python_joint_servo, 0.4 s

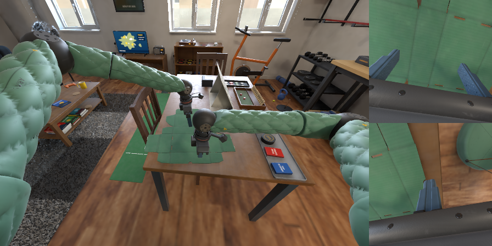R joints 75 41 -87 132 -103 93 0, 534 -75 110, 0 0 -100, -100 0 0, 0. L joints 105 20 -121 94 108 -55 -26, 802 -37 113, 0 -17 -99, -100 0 0, 110. Torso joints 619. Base. Head 0 40. Camera 149 -2 637, 76 0 -65, 0 -100 0
right.servo_j([1.315, 0.723, -1.518, 2.302, -1.798, 1.615, -0.003])
right.gripper.move(0.000)
left.servo_j([1.832, 0.357, -2.109, 1.636, 1.884, -0.961, -0.449])
left.gripper.move(0.110)
torso.move(0.619)
base.move(0.000, 0.000, 0.000)
head.move(-0.002, 0.700)

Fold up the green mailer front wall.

right.servo_j([1.233, 0.703, -1.588, 2.251, -1.927, 1.554, -0.019])
left.servo_j([1.753, 0.301, -2.142, 1.582, 1.834, -0.895, -0.428])
